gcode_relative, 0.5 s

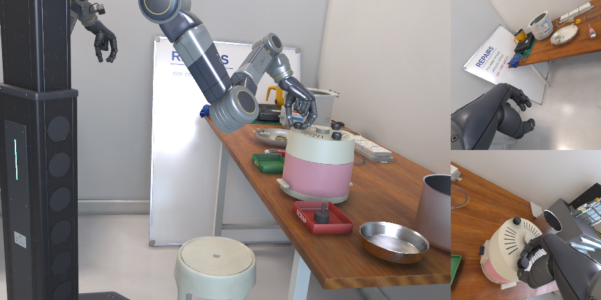R 434 -444 209, 0 0 -100, 26 -97 0, 23, tips 15 28 125, 24 66 125, 6 67 125, -10 43 56, -22 42 51. L 386 310 313, 0 0 -100, -100 9 0, 23, tips 15 -28 124, 24 -66 126, 7 -66 125, -10 -40 66, -22 -39 60. Base. Camera -731 -883 460, 83 48 -28, 52 -85 9

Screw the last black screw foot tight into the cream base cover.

T1 G91 G1 X-1.0 Y-0.9 Z3.6 A0.3 B-0.1 C49.0 S32.2
T1 M100 (thumb) 0.1 -3.5 0.1
T1 M100 (index) 0.0 2.6 0.1
T1 M100 (middle) 0.0 1.6 0.0
T1 M100 (ring) 0.2 -2.5 7.9
T1 M100 (little) -0.6 -1.2 4.7
T2 G91 G1 X0.0 Y0.0 Z0.0 A0.0 B0.0 C0.0 S23.5
